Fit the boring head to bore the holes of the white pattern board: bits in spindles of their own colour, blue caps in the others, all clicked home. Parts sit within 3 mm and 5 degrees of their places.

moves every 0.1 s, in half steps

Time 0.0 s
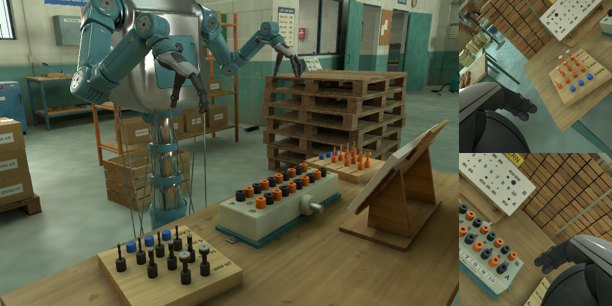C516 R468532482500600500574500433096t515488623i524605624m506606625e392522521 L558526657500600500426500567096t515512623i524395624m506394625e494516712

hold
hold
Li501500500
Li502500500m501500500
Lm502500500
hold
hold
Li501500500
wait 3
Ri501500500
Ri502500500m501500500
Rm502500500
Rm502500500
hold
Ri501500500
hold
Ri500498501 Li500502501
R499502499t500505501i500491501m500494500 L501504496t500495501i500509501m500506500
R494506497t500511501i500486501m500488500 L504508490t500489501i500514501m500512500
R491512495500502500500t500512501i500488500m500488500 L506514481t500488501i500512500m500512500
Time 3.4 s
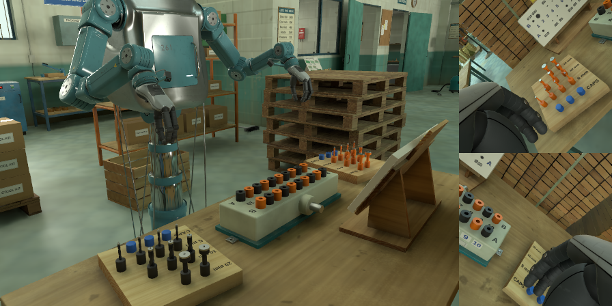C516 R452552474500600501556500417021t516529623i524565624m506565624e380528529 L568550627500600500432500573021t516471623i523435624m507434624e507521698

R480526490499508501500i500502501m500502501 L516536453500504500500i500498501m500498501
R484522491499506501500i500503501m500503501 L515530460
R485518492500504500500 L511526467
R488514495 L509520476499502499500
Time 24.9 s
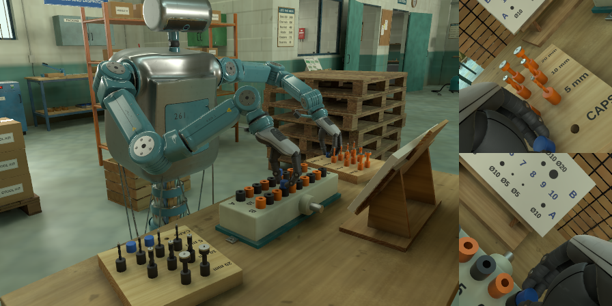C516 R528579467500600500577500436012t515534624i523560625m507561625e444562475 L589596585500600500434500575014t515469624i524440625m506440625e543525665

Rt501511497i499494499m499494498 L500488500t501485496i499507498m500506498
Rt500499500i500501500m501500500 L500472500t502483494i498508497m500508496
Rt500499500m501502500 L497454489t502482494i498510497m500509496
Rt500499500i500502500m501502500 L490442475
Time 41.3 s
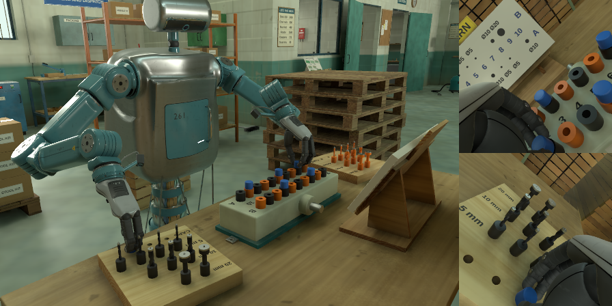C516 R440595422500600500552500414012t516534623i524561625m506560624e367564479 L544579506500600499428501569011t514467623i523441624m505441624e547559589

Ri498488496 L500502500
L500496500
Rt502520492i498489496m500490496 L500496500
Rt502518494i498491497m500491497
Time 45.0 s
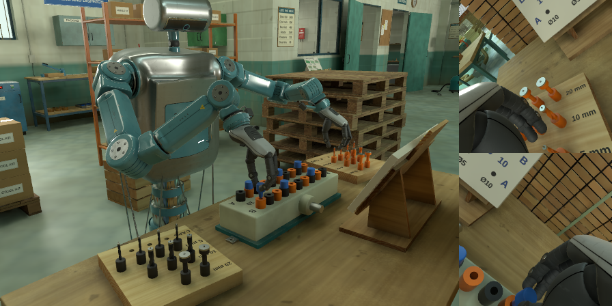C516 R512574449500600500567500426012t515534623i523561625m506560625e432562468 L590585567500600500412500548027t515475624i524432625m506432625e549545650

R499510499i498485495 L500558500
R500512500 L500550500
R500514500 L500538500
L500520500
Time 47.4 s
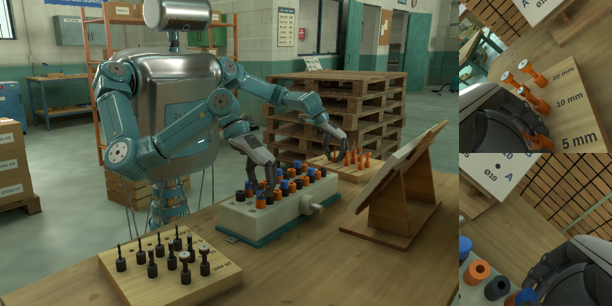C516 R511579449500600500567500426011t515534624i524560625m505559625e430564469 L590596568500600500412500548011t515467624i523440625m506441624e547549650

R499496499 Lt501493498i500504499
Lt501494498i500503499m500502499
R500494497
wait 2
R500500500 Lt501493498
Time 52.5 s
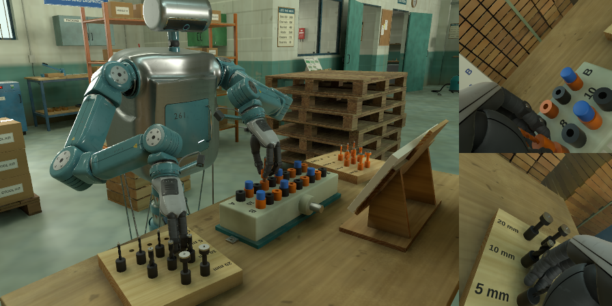C516 R465596422500600500520500402028t515525624i524568625m506568625e395570471 L517576477500600500438500579009t515466624i524441625m506442625e534544561

Rt500504500i500496500m500496500 L500516500
Ri500496500m500496500 L500526500
R500498500t500504500i500495500m500496500 L500526500
Rt500503500i500496500m500496500 L501528501
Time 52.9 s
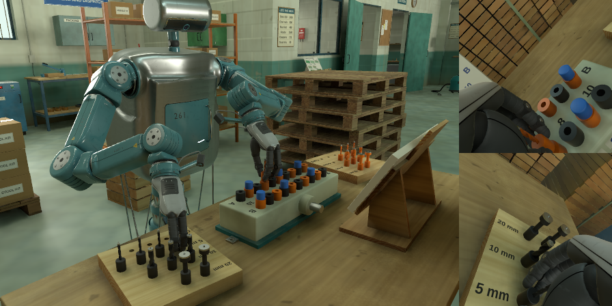C516 R465595423500600499520500402020t515529624i524564625m506564625e395570471 L517578477500600499438501578009t515466624i524442625m506442625e534545561

Rt500503500 L501528501
Rt500499500i499500500m499500500
R501502499t500506498i499497499m500497499 L500512500
Rt501515495i498492497m500493497 L500506500
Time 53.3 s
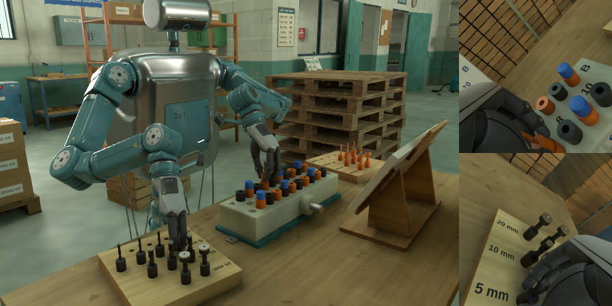C516 R465595422500600499520499402015t515532624i524562625m506562625e395570471 L517579478500600499438500578009t515466624i524442625m506442625e534546562

Rt502524491i498488496m500489495 L500500500
Rt503524491i498488496m499489495 L500496500
Rt503524491i498487496m499488495
Rt503523491 Lt503478492i498510496m500510495
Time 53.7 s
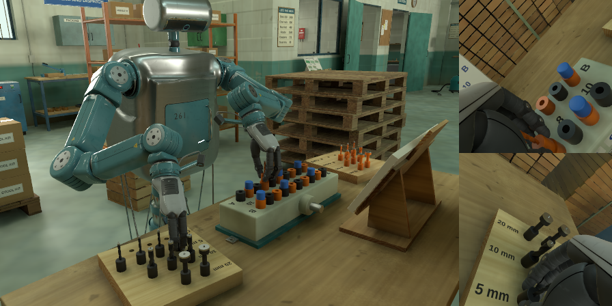C516 R466595422500600500520500402010t515535623i523560625m506560624e395570471 L517579478500600500438500578009t515466624i524442625m506442625e534546561

Rt502520492i498488496m500490496 Lt503477491i498511496m500511495
Rt502516494i499491496m500492496 Lt503474490i497512496m500512494
R500500500t501512496i499492497m500494497 Lt502479492i497510496m500510495
R500488500t502513495m500493497 Lt500493498i499503499m500503499
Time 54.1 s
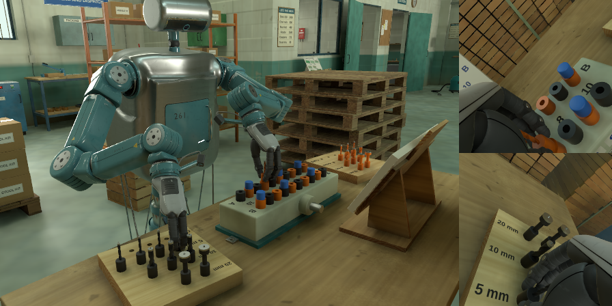C516 R466595422500600500520500402011t515534623i524560625m506560625e395570471 L517579478500600500438500578010t515466624i524441625m506442625e534546561

R500472500 Lt500501500i501500500m499500500
R503454503t502514495 Lt500501500i501499500m499499500
R509444511 L500496500t500501500i500498500m500498500
R524436524501496501500 L501482501t500502500i500498500m500498500
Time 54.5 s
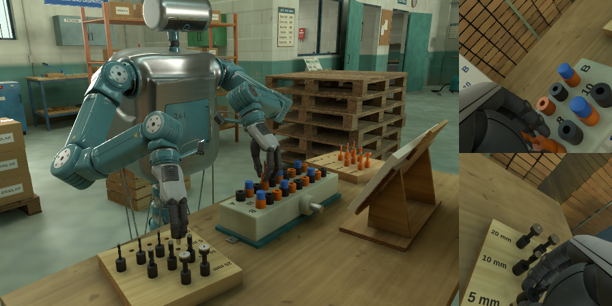C516 R466587423500600499520499402011t516534623i524560625m507560625e397568468 L517578477500600500438500579014t515469624i525440625m505440625e534546561

R536436538501492501500 L506466508t500505500i500494500m500493500
R546440547500490500500 L524460527500498500500t500506500i499493500m500492500
R551446554500486500500 L543464550500496500500m501494500e544488538
R557454560500484500500 L557474568500494500500t500502500e555494555
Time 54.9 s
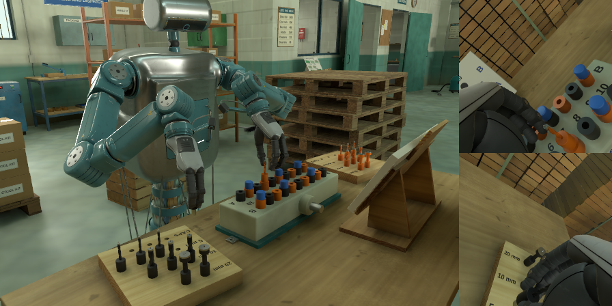C516 R475574433500600500527500404011t516534623i524560625m507560625e408565466 L522571483500600500437500578027t515475624i524433625m506432625e539543565

R558460561500482500500 L566484579500492500500
R560464562501480499500e552478490 L572492584501492501500
R558466564501480499500e542460481 L572496584501490501500
R558468564500478500500e540454480 L571502586503488500500
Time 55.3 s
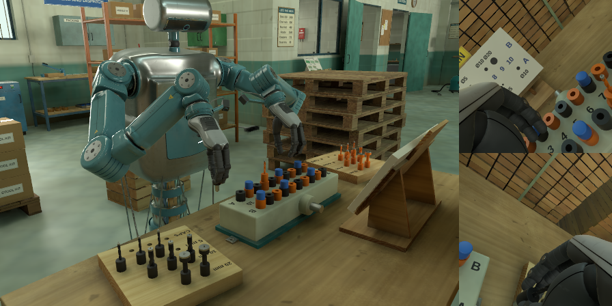C516 R488566446500600500540500408011t516534623i524560625m507560625e419561463 L536568500499600499432500574028t515475624i524432625m506432625e550544581

R560470562500478500500e546460485 L571506586501488499500
R561474564503476500500e552468496 L572506584500488500500
R563474565503476500500e551466498 L572508584501488501500
R561476566501476499500e546454494 L570508583500488500500
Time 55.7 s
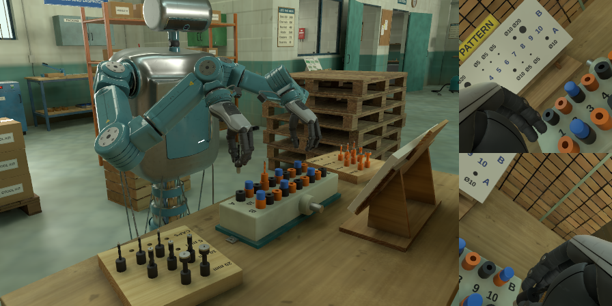C516 R501560460500600500555500417011t516534623i524560625m507560625e429553462 L551570518499600500426500567028t515475624i524432625m506432625e557545601

R561478567500476500500e543444491 L570510583501488499500
R563482565500476500500e542438492 L572512584501486499500
R563486565501476499500e542438498 L572512584501486501500
R561492566501478499500e547452508 L569512585501488501500
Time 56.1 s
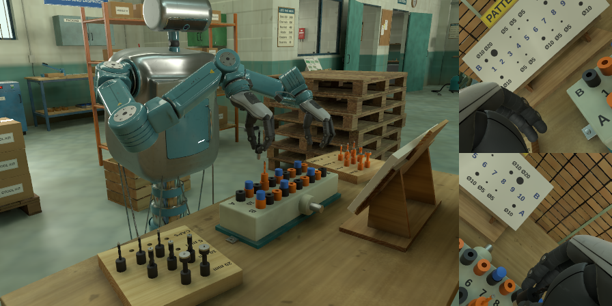C516 R514557474499600500569500428011t516534623i524560625m507560625e439540460 L566572536500600500420500560028t515475624i524432625m506432625e559544621

R561498566501480499500e553474522 L569512585500488500500
R561510566500482500500e555494531 L572512584500488500500
R560520565500484500500e551504536 L572512584500490500500
R551536554501488499500 L570516583501490499500
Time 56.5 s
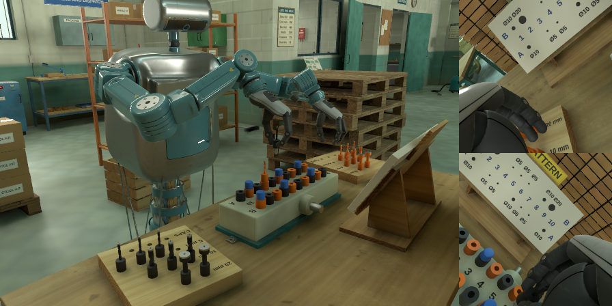C516 R527559488499600500578501437011t516534623i524560625m507560625e450537466 L582574554499600500415499553028t515475624i524432625m506432625e556539640

R540548542501490499500 L569516582500490500500
R527556527 L562518575500492500500
R515552516 L554516565500494500500
R505542507 L538516545
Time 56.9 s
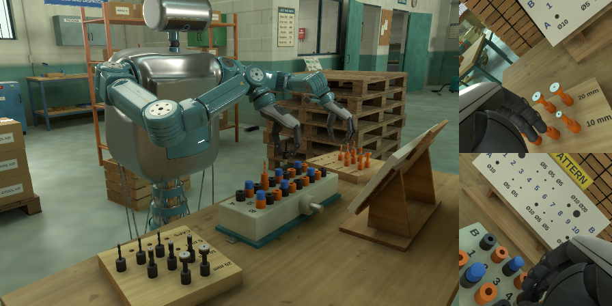C516 R533568494499600500581501441011t516534623i524560625m507560625e454542471 L593578569499600500413500549028t515475624i524432625m506432625e552533652

R501528501 L522514526
R500516500 L510510512
R500504500499498499500
R500500500
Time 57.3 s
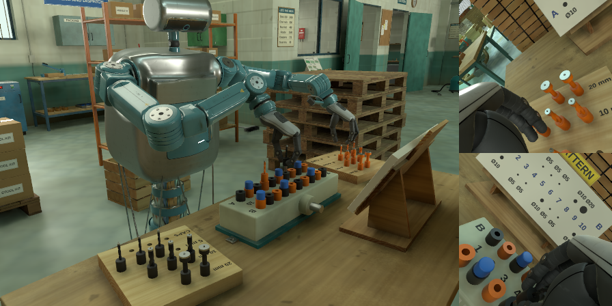C516 R534573495500600500581500441011t516534623i524560625m507560625e453544472 L598580574499600500412499548028t515475624i524432625m506432625e550532654

R500500500500500500500
Rt503518494i498491497m499491496 L499504499
R500500500t504524490i498488495m499488494 L499522499
R499502499t504525490i498487495 L499542499
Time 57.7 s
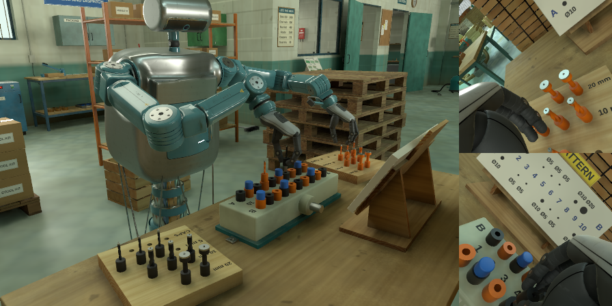C516 R534573495500600500581500441010t516534623i524560625m506560624e453544472 L598582574499600500412500548028t515475624i524432625m506432625e550533654

R499508499t503525490i497486495m499487494 L500556500
R500512500i497486495 L500558500
R500512500 L499550501
R500512500t503525489 L499536501
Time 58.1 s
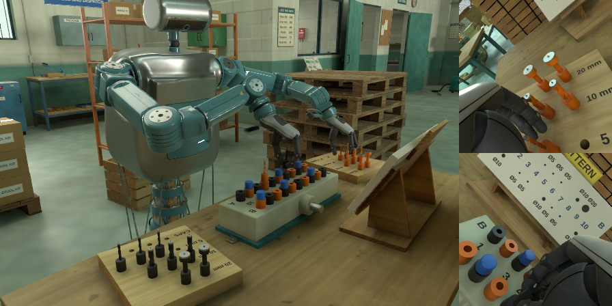C516 R533575495500600500581500441010t516535623i524560625m506559625e453546472 L598593574499600500412499548028t515475624i524432625m506432625e550536654

L500520500
hold
hold
hold
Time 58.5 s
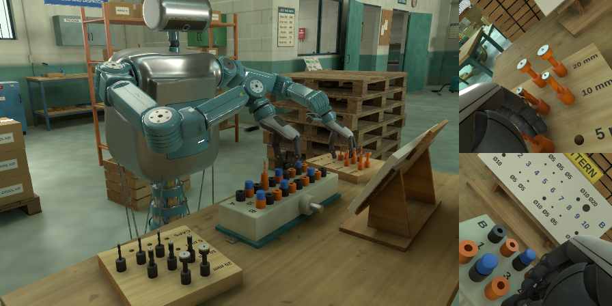C516 R533576495500600500581500441010t516535623i524560625m506560625e453546472 L598596574499600500412499548028t515475624i524432625m506432625e550537653

R499516499 Lt500494500i500505500m500505500
R499526499
R500528500 L501498499t500495500i500505500m500505500
R500528500 Lt501500500i500501500m500501500
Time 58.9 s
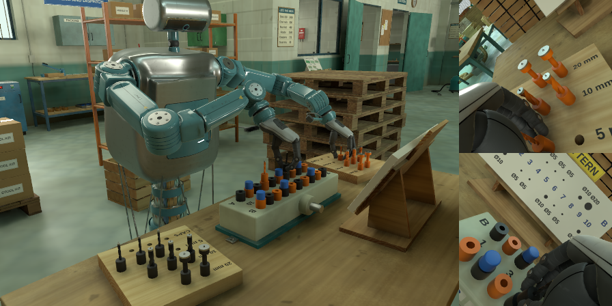C516 R534578495501600500581499441009t516535623i524559625m506559624e452547472 L598595574500600500412500548017t515470624i524437625m506437626e550537653

R499528499 Lt501493498i499504499m500504498
L503502500t500498500i500502500m500502500
R499512499 Lt500494498i500503499m500503499
R499506499 Lt501484495i499507498m499508497
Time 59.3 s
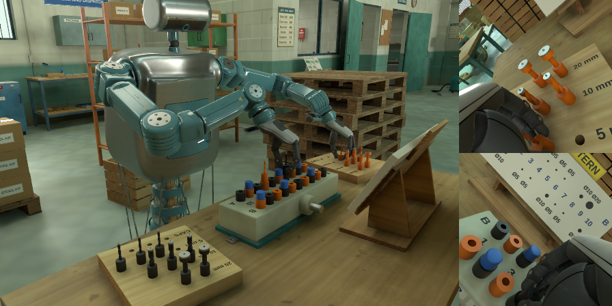C516 R533579495501600500581499441010t516535623i524559625m506559624e452548472 L598596574499600500412500548013t515467624i524439625m506439625e550537653

R501500499 Lt503475490i498512496m499512495
R500496500 Lt502478491i498510496m499510495
R500496500 Lt502479492m500509496
Lt502482494i499509497m500508497
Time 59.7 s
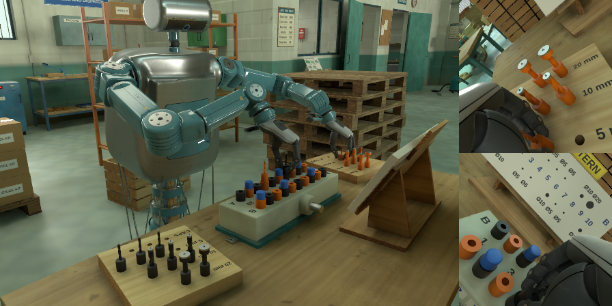C516 R533579495500600500581500441010t516535623i524559625m506559625e452548472 L598596574499600500412499548010t515466623i523440624m506441624e550537653

Lt502483494i499508498m500507497
Lt501485495i499507498m500506497
Rt502520493i498490497m500490496 L501498499t501486495i499506498
Rt500507498i499496499m500497499 L501486499t501485495i498507498
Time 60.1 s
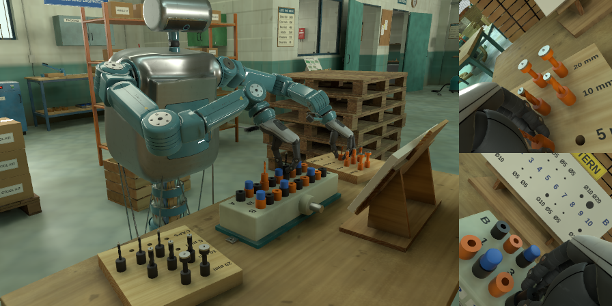C516 R533579495500600500581500441010t516534623i524560625m506559625e452547472 L598595574499600500412499548011t515466623i524440625m506440625e550537653

Rt500499500i500501500m500501500 L500470497
Rt500499500m500501500 L492454488
R499496499t500499500i500502500m500502500 L483448474i499508497
R497486497t500498500i500502500m500502500e500486494 L469448450500502500500e516502471
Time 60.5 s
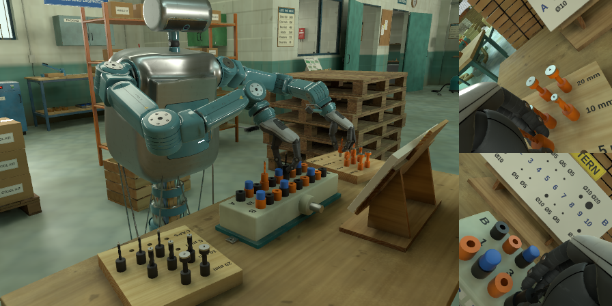C516 R533578495500600500581500441015t516532624i524562626m506562625e452547472 L595586570499600500412500548011t515466623i524440625m506440625e551536652

R494474492t500495500i500506500m500506500 L459448433500504500500
R476470476500504500500t500494500i500506500m500506500 L451452423500506500500
R457476455500508500500 L448460417500508500500
R440484438500514500500 L447464416500508500500
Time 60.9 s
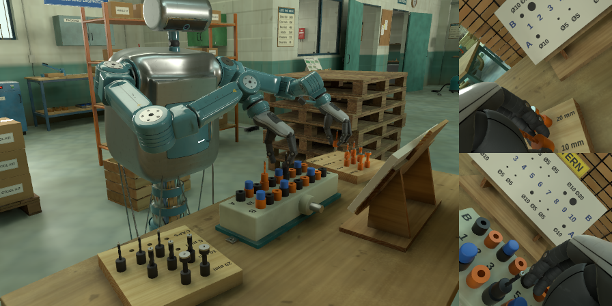C516 R527572488500600500579500438027t516526624i524568626m506568625e448544468 L585576553500600500415500552011t515466623i524440625m506440624e555539641

R430490428501516501500t499499501 L447466416500508500500
R426496424501518501500e427498458 L448470415500510500500
R424500423500522500500e425496461 L448472415500510500500e513506412
R426502424499524501500 L448476415500510500500e509500410
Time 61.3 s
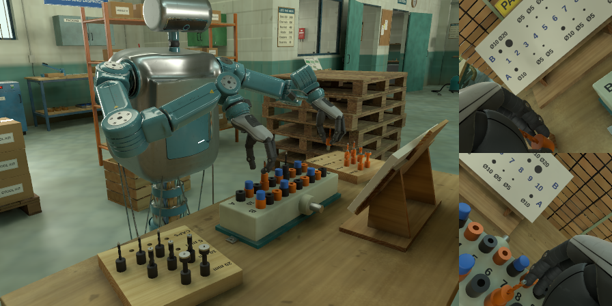C516 R511571472500600500569500427028t515525625i524568626m506568625e433544459 L574570535500600500418500558011t515466623i524440625m506440624e559542623

R426502424499524501500 L446478413500510500500e501500409
R426506424500524500500 L444484413500510500500e497502408
R426508424500526500500 L444488413500510500500e492500411
R428508424500526500500 L445492412500510500500
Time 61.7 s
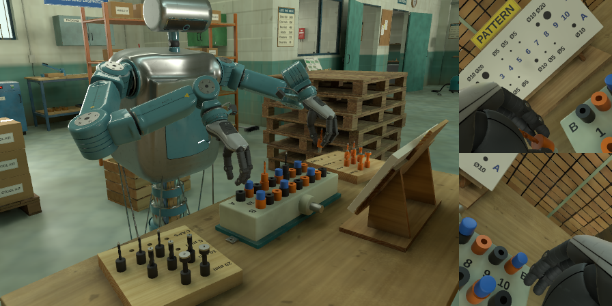C516 R496572456501600500554500416028t515525625i524568626m506568625e416544455 L562567517500600500423499564011t515466623i524440625m506440624e558542603

R428506424500526500500 L446494413499510499500
R426508424501526501500 L445500412499510499500
R426508424500524503500 L445502412500510500500
R426508424499524501500 L445506412499510501500
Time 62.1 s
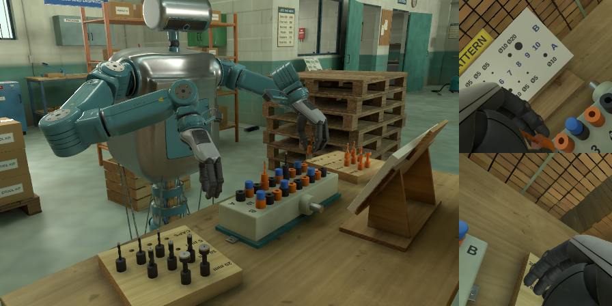C516 R480574440500600500538500408028t515525625i524568626m506568625e401542454 L551567498500600501428499569011t515466623i524440625m506440624e553542584

R426510424500522500500 L444510413497510500500
R426512424500520500500e434476505 L445512415499508499500e457488426
R429514427500518500500e439474507 L447514416500506500500e454484429
R436514434500516500500 L454514426500506500500
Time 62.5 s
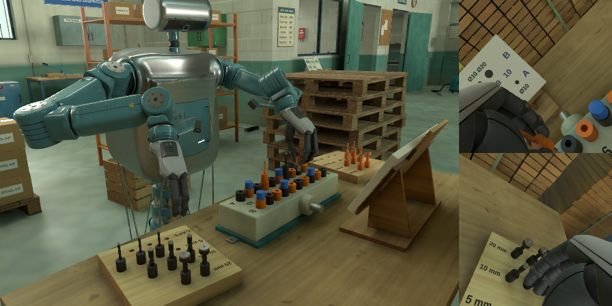C516 R464577424500600501524501403028t515525625i524568626m506568625e387537455 L539570480500600501432499573011t515466623i524440625m506440624e543540568

R448514444499512501500 L462516438
R464514462 L474518457497502500500
R478514477499504499500 L485518475497502500500
R488510489
